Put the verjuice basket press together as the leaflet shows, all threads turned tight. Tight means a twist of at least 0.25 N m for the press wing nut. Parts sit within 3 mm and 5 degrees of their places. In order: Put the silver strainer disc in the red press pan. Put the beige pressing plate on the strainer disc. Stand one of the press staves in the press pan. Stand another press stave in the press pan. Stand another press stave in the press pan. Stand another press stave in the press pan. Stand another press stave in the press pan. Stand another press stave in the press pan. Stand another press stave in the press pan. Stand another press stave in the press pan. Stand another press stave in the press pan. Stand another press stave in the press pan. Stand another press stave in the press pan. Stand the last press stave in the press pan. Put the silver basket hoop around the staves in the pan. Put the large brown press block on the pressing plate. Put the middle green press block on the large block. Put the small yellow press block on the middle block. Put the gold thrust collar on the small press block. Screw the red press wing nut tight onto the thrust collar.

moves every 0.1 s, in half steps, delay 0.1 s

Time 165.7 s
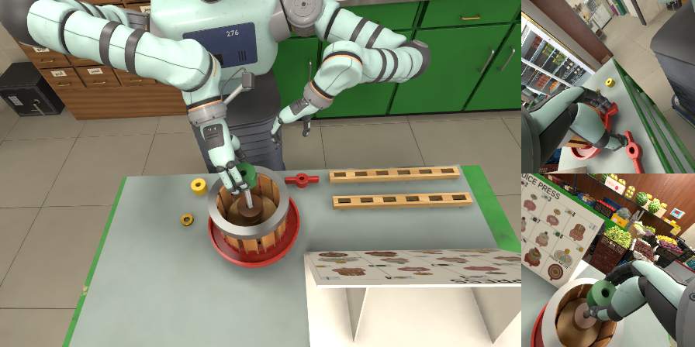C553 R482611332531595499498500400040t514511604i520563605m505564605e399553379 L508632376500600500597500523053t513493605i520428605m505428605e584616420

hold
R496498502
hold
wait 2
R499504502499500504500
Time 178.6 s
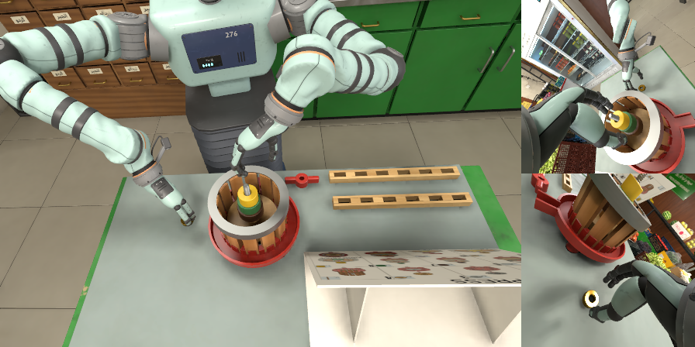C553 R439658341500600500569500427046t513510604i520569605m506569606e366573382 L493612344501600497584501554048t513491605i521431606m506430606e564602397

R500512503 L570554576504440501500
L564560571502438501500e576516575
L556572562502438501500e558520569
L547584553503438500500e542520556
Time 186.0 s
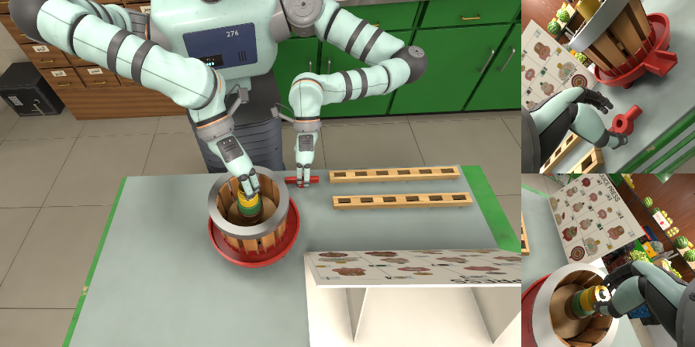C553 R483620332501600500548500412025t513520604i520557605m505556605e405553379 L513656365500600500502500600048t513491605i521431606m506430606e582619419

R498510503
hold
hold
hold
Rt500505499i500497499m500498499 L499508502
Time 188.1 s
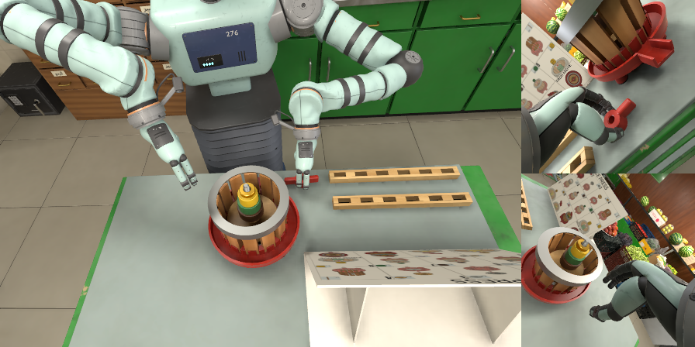C553 R449616340501600499548499412044t513511605i520568605m505567605e373550391 L513662365500600500502500600026t513481604i520442605m505443605e582622420

R446514516 L499460502500498500500
R473506509 L498428499500496500500
R492500504500500503500 L495398493500494500500t501487497i500506498
L484384485500490500500t501485497i499507498m500507498
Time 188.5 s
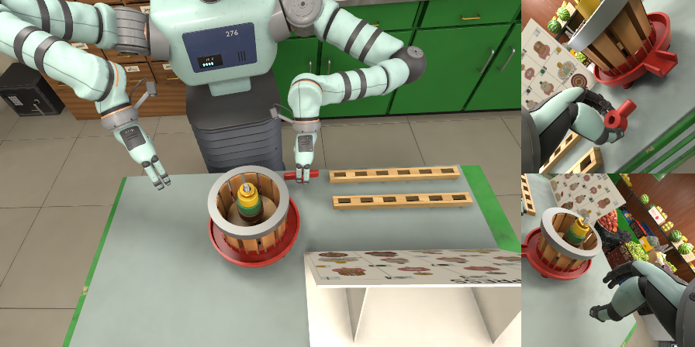C553 R437620343501600500548499412045t513511605i520568605m505567605e361554397 L513654365500600500501500600027t513481605i520442606m505443605e582617418

L474380475500486500500t501483496i499508498m500508497
L460386461500486500500
L446398449500488500500
L437412438500488500500t501484496
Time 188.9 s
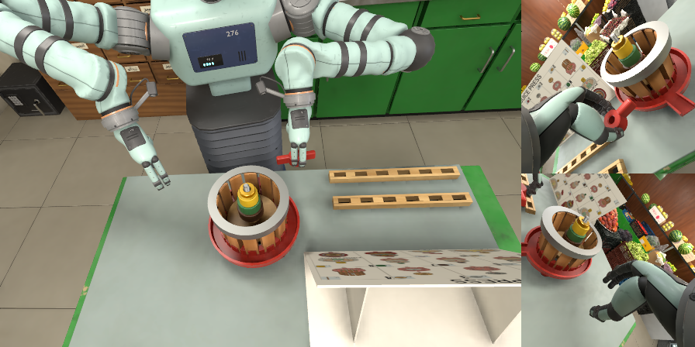C553 R437620343500600500548500412045t513511605i520568605m505567605e362554397 L508630359500600501492499600026t513481605i520442605m505443605e575599406

R500498503 L432422431497486500500e413454439
L429426429497486500500e404460444
L429434429497488500500
L439458439497490500500
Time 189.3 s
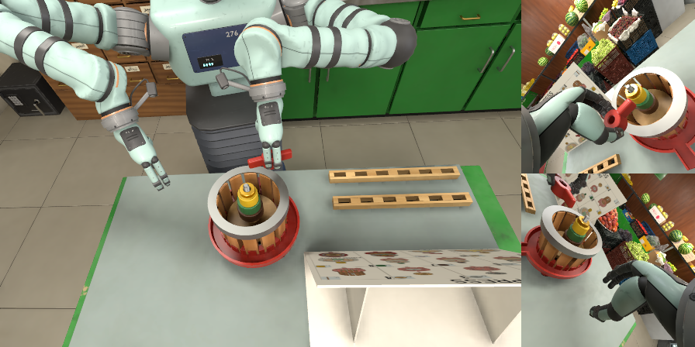C553 R437620343500600500548500412045t513511605i520568605m505567605e362554397 L491610341500600501480499598026t513481605i520442605m505443605e551584391

L452486452497494500500
L474506472
L493518492
L504514501
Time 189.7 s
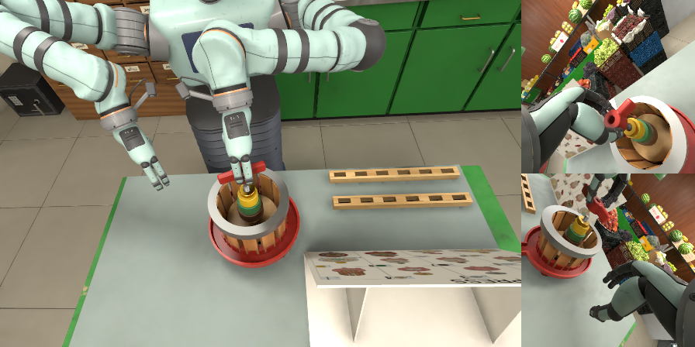C553 R436620343500600500548500412045t513511605i520568605m505567605e362554397 L482608332500600501477499597026t513481605i520442605m505443605e542584388

hold
hold
hold
hold
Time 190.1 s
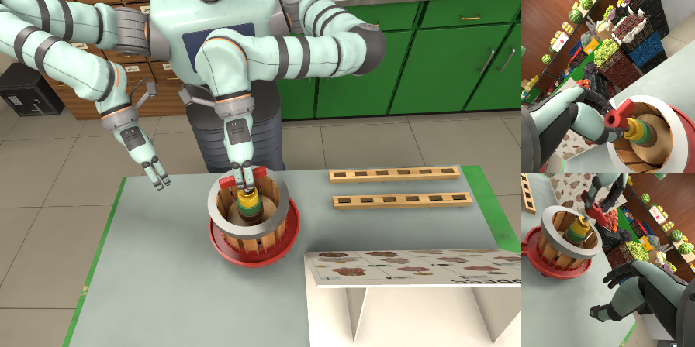C553 R437620343500600500548500412045t513511605i520568605m505567605e362554397 L482610332500600500477500597026t513481605i520442605m505443605e542585387

L500496503
hold
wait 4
L503496505
R502496504
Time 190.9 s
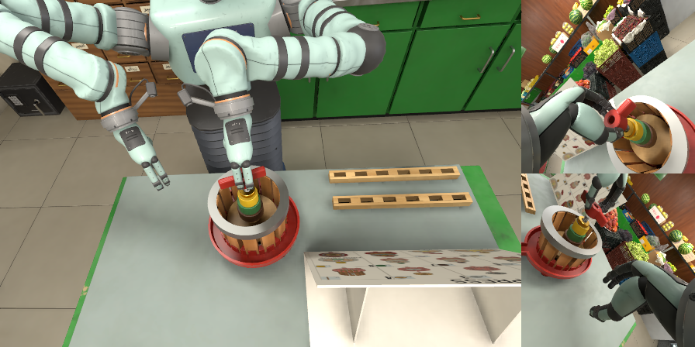C553 R437620343500600500548500412045t513511605i520568605m505567605e362554397 L482610332500600500477500597026t513481605i520442605m505443605e542585387

L502494504500498500500
hold
hold
L505502504500500503500
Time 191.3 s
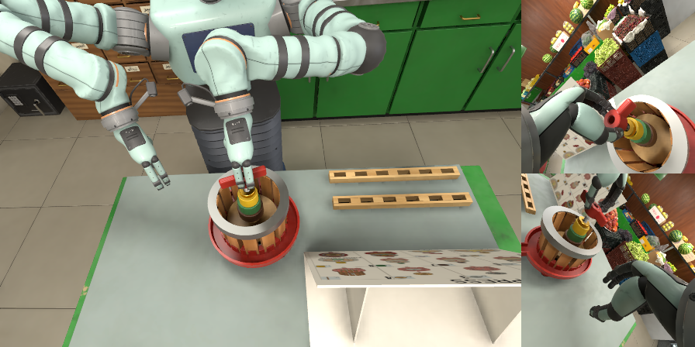C553 R437620343500600500548500412045t513511605i520568605m505567605e362554397 L482610332500600500476500597026t513481605i520442605m505443605e542585387

L506508505501500506500
L505508504
L503506502
L500504503
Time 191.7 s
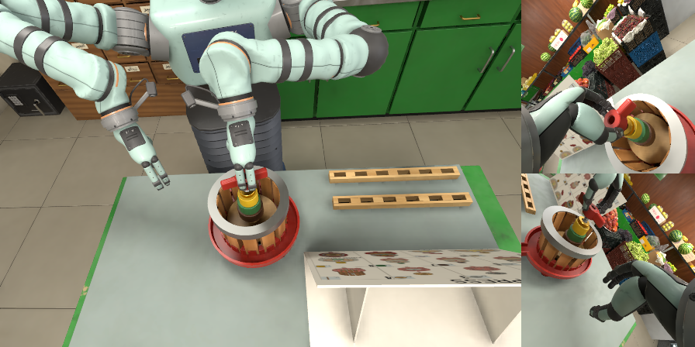C553 R437620343500600500548500412045t513511605i520568605m505567605e362554397 L483612332498600500476499597026t513481605i520442605m505443605e544587388

L500504503500506500500
L500502503500534500500
L502498504500562500500
L500498503500574500500e523564506
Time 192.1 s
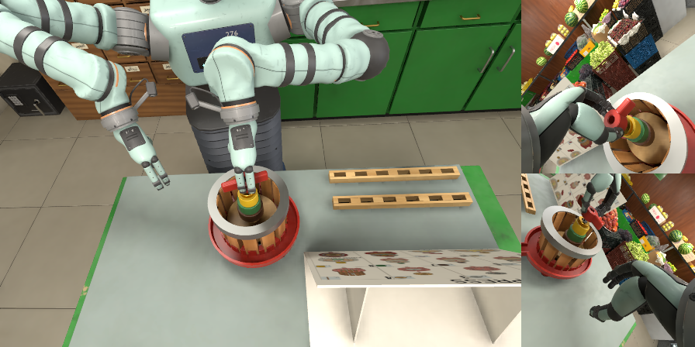C553 R437620343500600500548500412045t513511605i520568605m505567605e362554397 L483614332498600501487499599026t513481604i520442605m505443605e546590388

L500498503500576500500
L499498504500576500500
L499496504500570500500
L499492504500544500500
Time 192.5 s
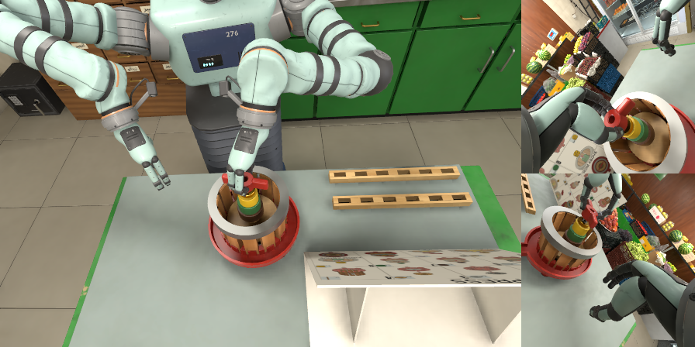C553 R437620343500600500548500412045t513511605i520568605m505567605e362554397 L483614332499600502542499591026t514480604i520441606m505443605e550601389

L499488504500516500500
hold
L501488506
hold
Lt500485496i499510497
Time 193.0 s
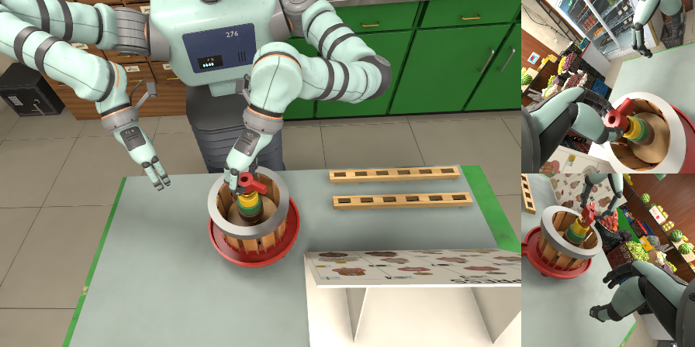C553 R437620343500600500548500412045t513511605i520568605m505567605e362554397 L483613332499600502559499581026t513480604i520441605m505443605e550603389

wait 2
L499494504t500492498i499505499m500504499
L499498504t501500500i500500501m500500501
Lt500501500i500499500m500499500
Lt500501500i500498500m500498500
Lt500502500i500498499m500498499
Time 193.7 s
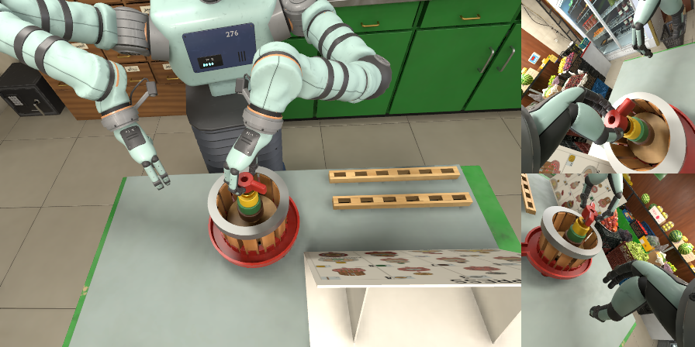C553 R437620343500600500548500412045t513511605i520568605m505567605e362554397 L483613332499600502559499581029t513482605i520440606m505441606e550603389

L503498500t500503500i500497500m500498500
L511502486497500500500t500509500i500493500m500491499
L516504470496500499500t500513500i500488500m500487500
L509502453t500516500i500484500m500483500
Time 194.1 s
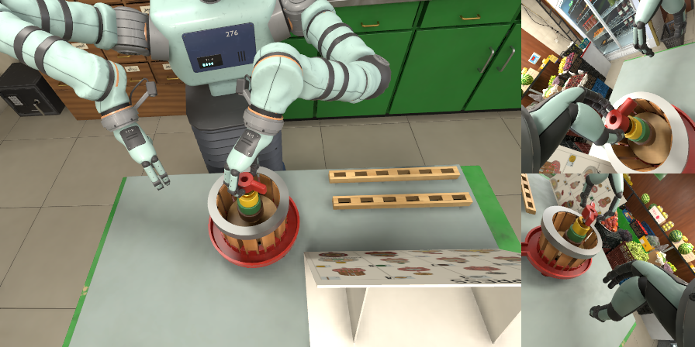C553 R437620343500600500548500412045t513511605i520568605m505567605e362554397 L484614331499600501559499581035t513485605i520436606m505438606e549604389

L491498444498500499500t500517500i500483500m500482500
L467498451t500515499i500487500m500484500
L449498468t499510498i500492499
L439498493i500496499
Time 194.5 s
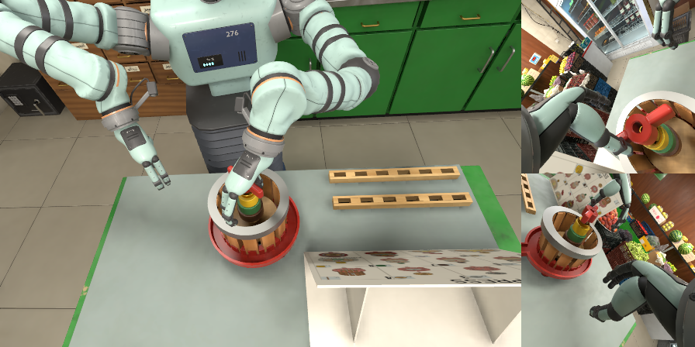C553 R437620343500600500548500412045t513511605i520568605m505567605e362554397 L482614319500600501559499581078t512507604i520417606m505417606e541602386

L438498520i500498499
L452498544t506501500
L472498562t514503500
L501498567t516508499
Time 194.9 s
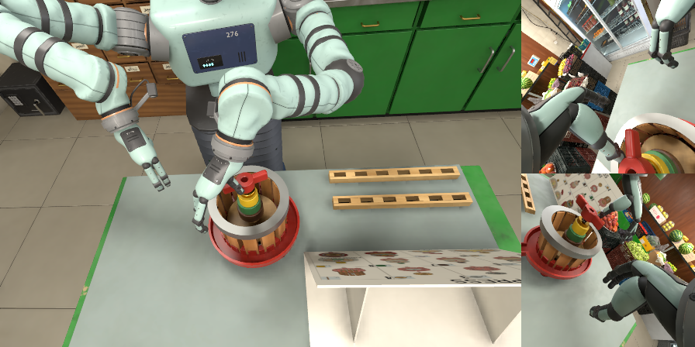C553 R437620343500600500548500412045t513511605i520568605m505567605e362554397 L470615321500600501560499580078t502504603i520415606m505412606e534601385

L527496557t507505499
L550498534t503503500e544518512
L559498509
L556500483t497501500
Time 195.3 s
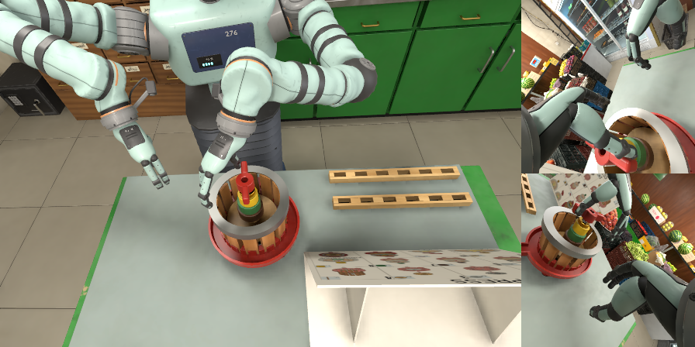C553 R437620344500600500548499412045t513511605i520568605m505567605e362554397 L474615332500600499559501581081t517510603i520416606m505412606e543604387

L547498463t495500499
L525498449
L502498440t494498500
L478498444
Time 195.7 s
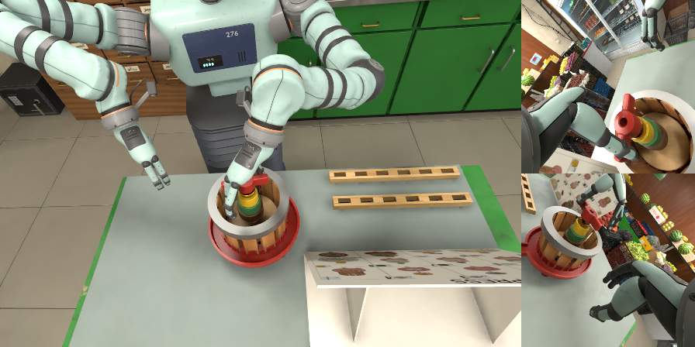C553 R437620344500600500548500412045t513511605i520568605m505567605e362554397 L483615322500600501559500581081t515511603i520416606m505412606e543604387

L458498459t496497501
L445498482t498495501
L441498507t499494501
L450496532t501494501
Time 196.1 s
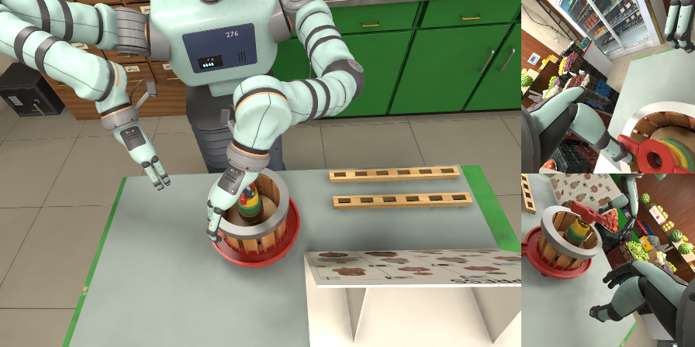C553 R437620343500600500548500412045t513511605i520568605m505567605e362554397 L474615315500600501559499581081t509510603i520416606m505412606e531601384

L463496550t503496501
L487498561t504497501
L512498563t505499500
L537498550t504501500
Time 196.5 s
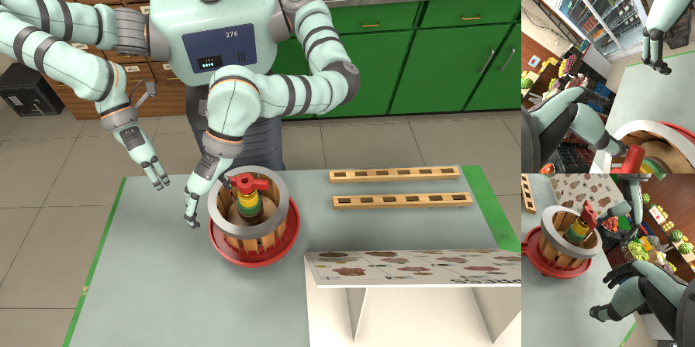C553 R436620343500600500548500412045t513511605i520568605m505567605e362554397 L468616325500600500559500581077t511503604i520415606m505412606e537603385

L555498533t504502499
L562498508t502503500
L559498483t501502500
L543498462
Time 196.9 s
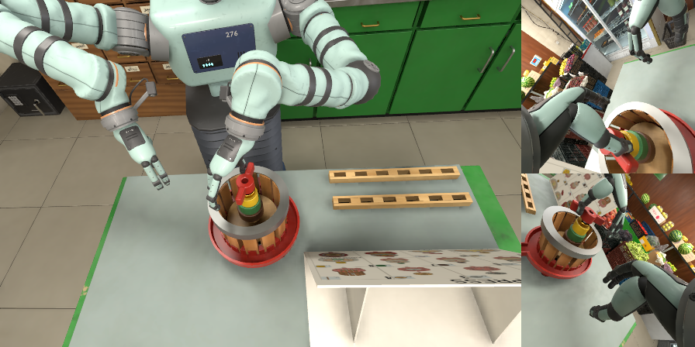C553 R437620344500600500548500412045t513511605i520568605m505567605e362554397 L479616330500600500559500581077t517503604i520415606m505412606e546605388

L525498449t497501499
L499498443t496500499
L475498447t495499499
L453496466
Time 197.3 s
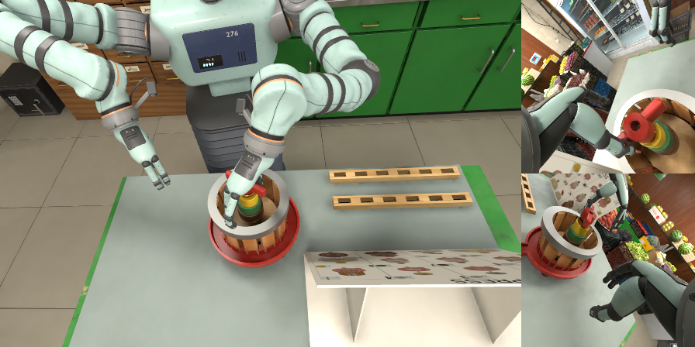C553 R437620343500600500548500412045t513511605i520568605m505567605e362554397 L483616320500600501559500581080t516506603i520415606m505412606e542604386

L442498487t497499500
L442498515
L450496537
L471496553t502499500
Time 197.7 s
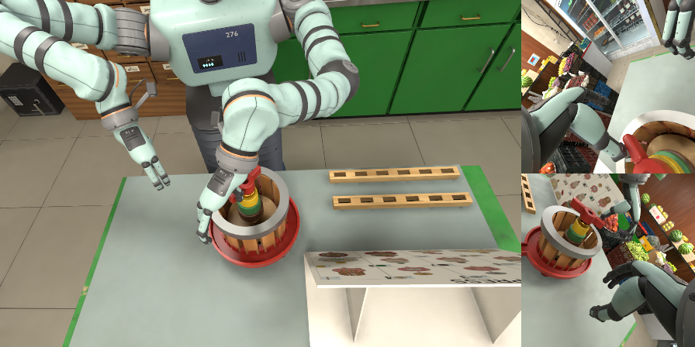C553 R437620343500600500548500412045t513511605i520568605m505567605e362554397 L472616316500600501559499581079t510505603i520415606m505412606e531601384

L493498563t503500500
L521498560t504500500e543522511
L541498548
L556498526t503502500
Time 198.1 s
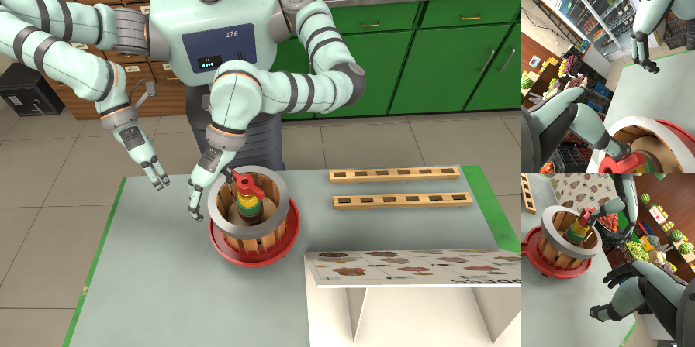C553 R436620343500600500548500412045t513511605i520568605m505567605e362554397 L469616327500600500559500581077t512503603i520415606m505412606e537604385

L562498503t502502500
L556498478
L542498457
L518498445t497501500
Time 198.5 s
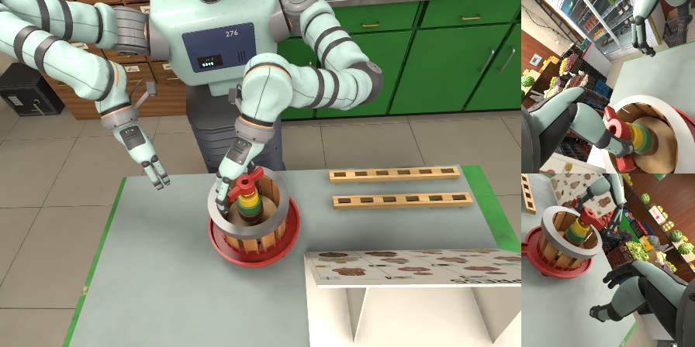C553 R437620344500600500548500412045t513511605i520568605m505567605e362554397 L481616328500600500559500581078t517504603i520414605m505412606e546606388

L493498444
L469498452t496499500
L450498470t497498500
L442498495t498498500
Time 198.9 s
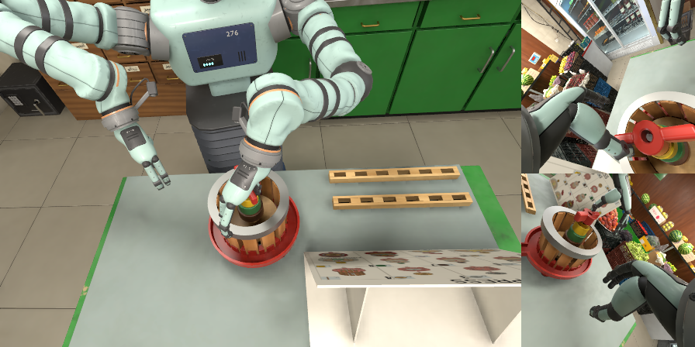C553 R437620343500600500548500412045t513511605i520568605m505567605e362554397 L479617315500600501559499581081t513506603i520414605m505412606e534602385

L441496520
L457496542
L474498559
L500498564t502500500
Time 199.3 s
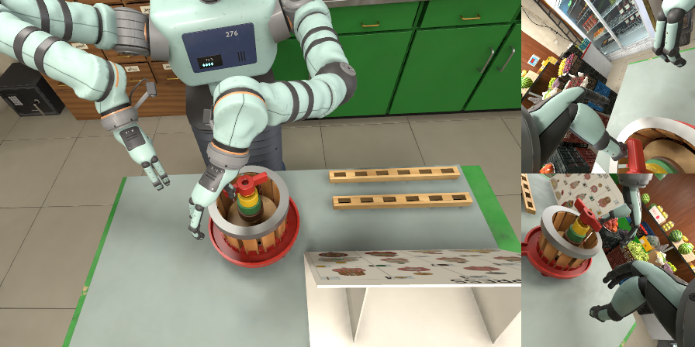C553 R437620343500600500548500412045t513511605i520568605m505567605e362554397 L469617319500600500559500581079t511504603i520414605m505412606e531602384

L526498561t503501500
L548498543
L559498526t503502500
L541498512
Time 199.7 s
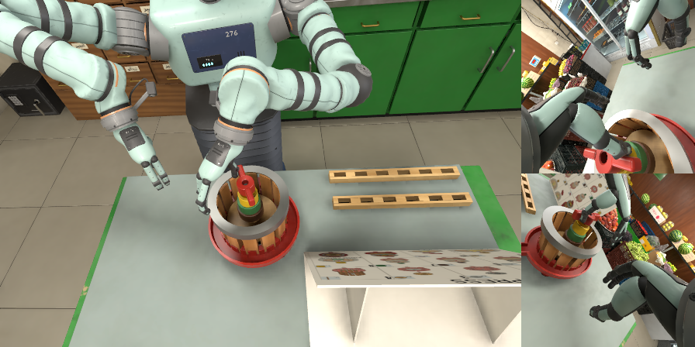C553 R437620343500600500548500412045t513511605i520568605m505567605e362554397 L474617331500600499559500581078t514503603i520414605m505412606e544606388

hold
Lt499501500
hold
L502496501
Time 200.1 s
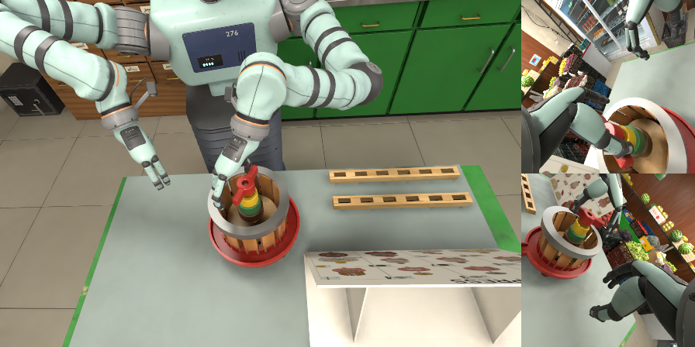C553 R437620343500600500548500412045t513511605i520568605m505567605e362554397 L477617332500600500559500581079t515504603i520414605m505412606e546606388

Lt498500500
hold
Lt497500500
hold
Lt497500500
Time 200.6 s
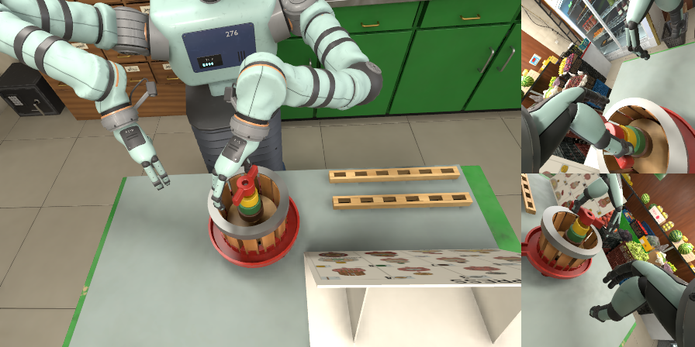C553 R437620343500600500548500412045t513511605i520568605m505567605e362554397 L477617332500600500559500581079t515504604i520414605m505412606e545606388

Lt497500500
hold
Lt497499500
Lt497499500
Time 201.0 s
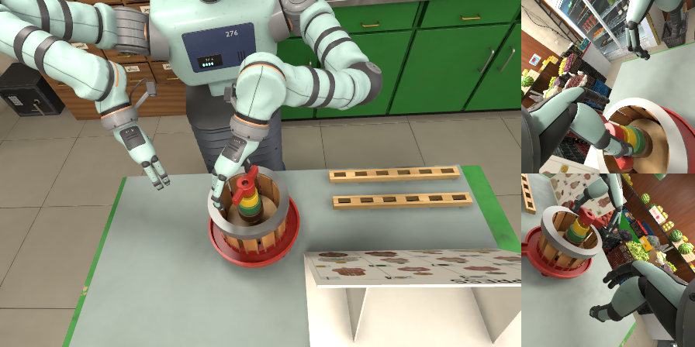C553 R437620343500600500548500412045t513511605i520568605m505567605e362554397 L477617332500600500559500581080t514505604i520414605m505412606e545606388

hold
Lt497500499
hold
Lt497499500
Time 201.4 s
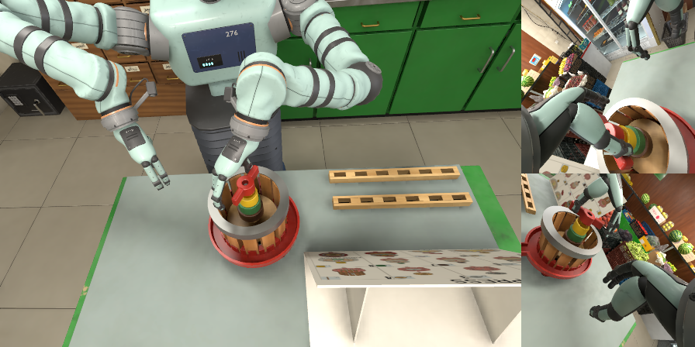C553 R437620343500600500548500412045t513511605i520568605m505567605e362554397 L477617332500600500559500581079t513505604i520414605m505412606e545606388

hold
hold
hold
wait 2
L517498498t499499500
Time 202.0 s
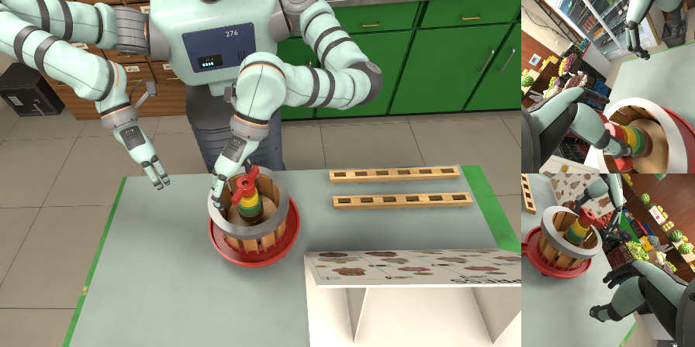C553 R437620343500600500548500412045t513511605i520568605m505567605e362554397 L477617332500600500559500581079t512504604i520414605m505412606e545606388

L529498492t499500500
L532498485
L526498480
L520498475
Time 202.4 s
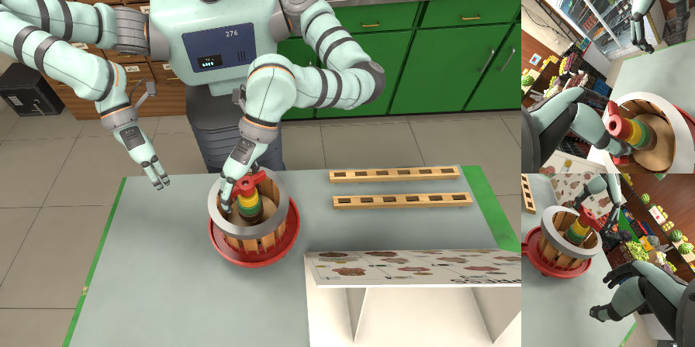C553 R437620343500600500548500412045t513511605i520568605m505567605e362554397 L482617329500600500559500581078t513504604i520414605m505412606e548606389

L513496474
L508496483e485506496
Le491508498
Lt494498500
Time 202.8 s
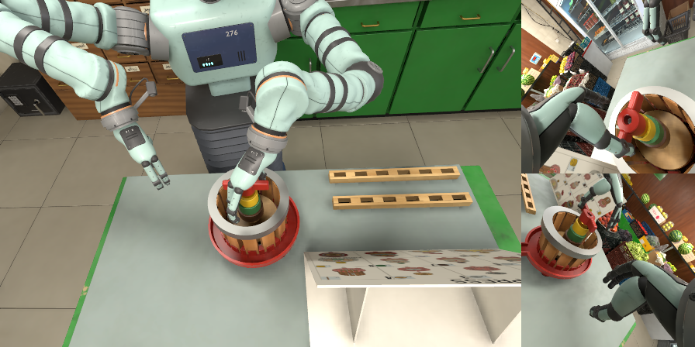C553 R437620344500600500548500412045t513511605i520568605m505567605e362554397 L485617324500600500559500581081t516506604i520414605m505412606e546607388

hold
Lt493498499
Lt492497499
Lt492497500
Lt492496500
L502496497t492496500
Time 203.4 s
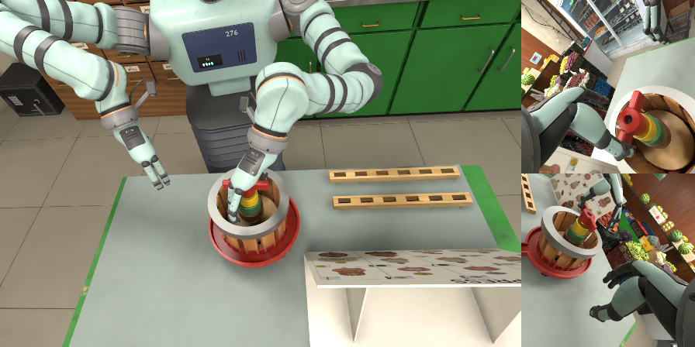C553 R437620344500600500548500412045t513511605i520568605m505567605e362554397 L485617324500600500559500581081t515507603i520414605m505412606e546607388

L499496482t492496500
L499498469t492496500
L499498476t491495500
hold
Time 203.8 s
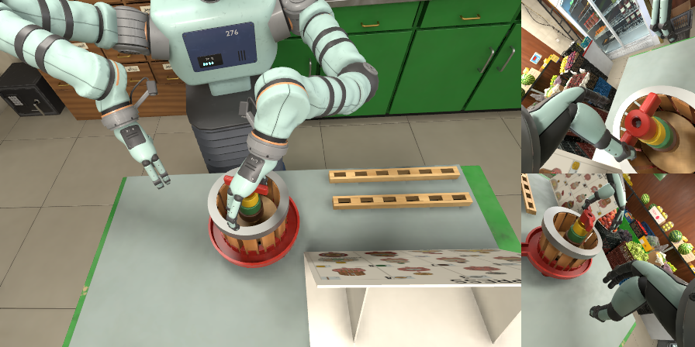C553 R437619344500600499548499412045t513511605i520568605m505567605e362554397 L485617321500600500558500581081t516510602i520414605m505412606e543606387

Lt489492501
Lt488492501
Lt487491501
Lt487490501
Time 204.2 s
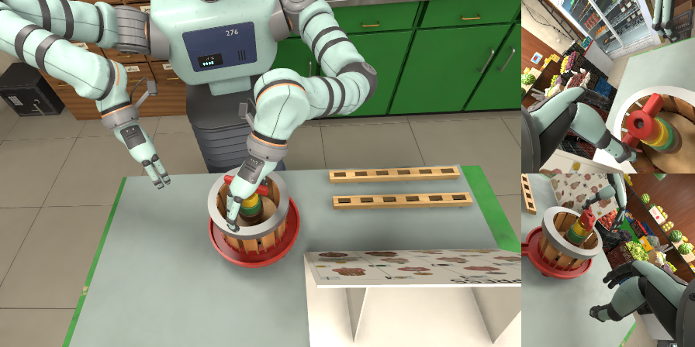C553 R437620344500600500548500412045t513511605i520568605m505567605e362554396 L484617320500600500558500581081t516513602i520414605m505412606e543606387

Lt486490500
L501498498
L504498511t486490500
L506494518
L504480514
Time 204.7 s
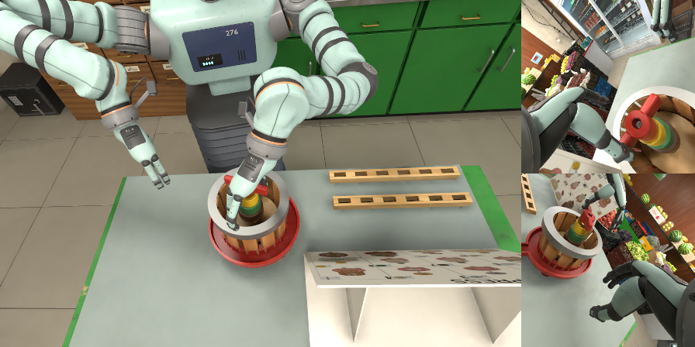C553 R437620343500600500548500412045t513511605i520568605m505567605e362554396 L485617322500600500558500581081t508508602i520414605m505412606e545607388

L504462508t495495500
L508440506500498500500t499496500
L520428503500490500500t503498501
L554434499500474500500t509504502
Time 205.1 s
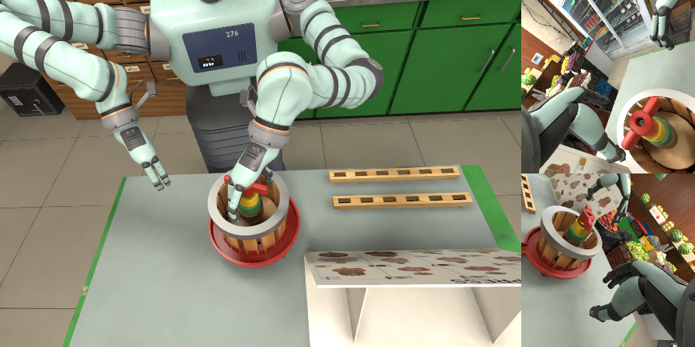C553 R437620343500600500548500412045t513511605i520568605m505567605e362554397 L486610323500600500558500582078t502504602i520414605m505412606e545602387

L588448495500458500500t509506502
L606462492500452500500
L611472491500452500500t504502500
L609478492500454500500
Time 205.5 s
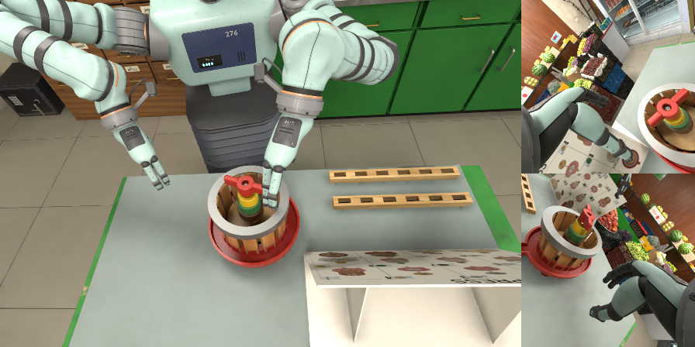C553 R437620343500600500548500412045t513511605i520568605m505567605e362554397 L506598321499600500529500596081t511509604i520414605m505412606e555592392

L599480494498458499500
L575482495498472499500
L547486499501486498500
L520492501
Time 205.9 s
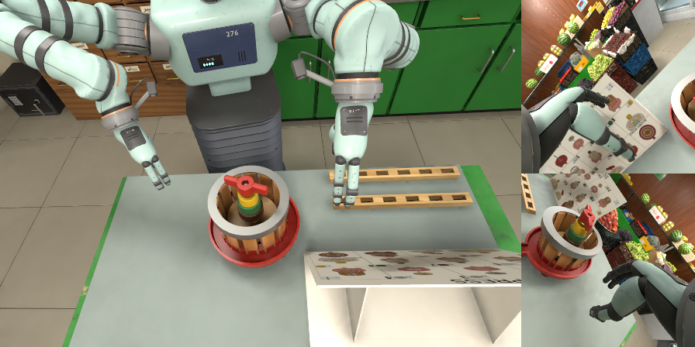C553 R437620343500600500548500412045t513511605i520568605m505567605e362554397 L524595319499600500504500600081t513509604i520414605m505412606e561589395

L504496501
hold
hold
L499498504
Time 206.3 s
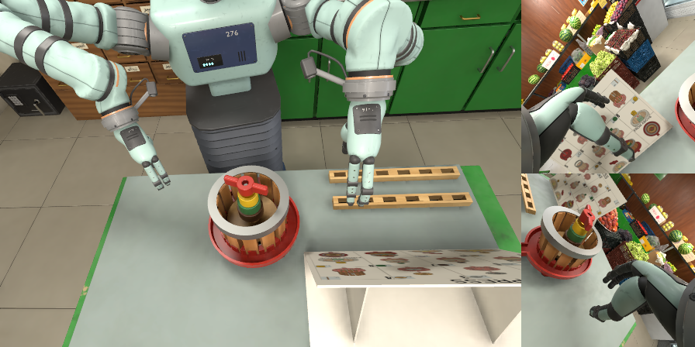C553 R437620343500600500548500412045t513511605i520568605m505567605e362554397 L526595319500600501502499600081t513509604i520414605m505412606e561588396

hold
hold
hold
hold
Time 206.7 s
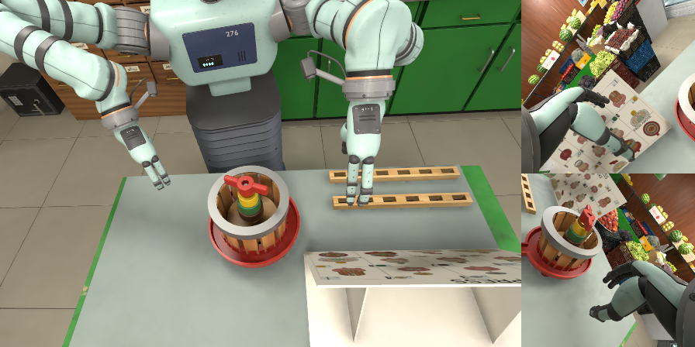C553 R437620343500600500548500412045t513511605i520568605m505567605e362554397 L526595319500600500502500600081t513509604i520414605m505412606e562589396

hold
hold
hold
hold
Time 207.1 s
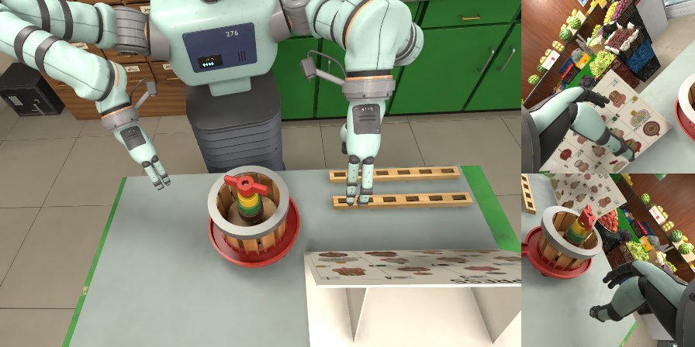C553 R437620343500600500548500412045t513511605i520568605m505567605e362554397 L526595319500600501502499600081t513509604i520414605m505412606e562589396

done
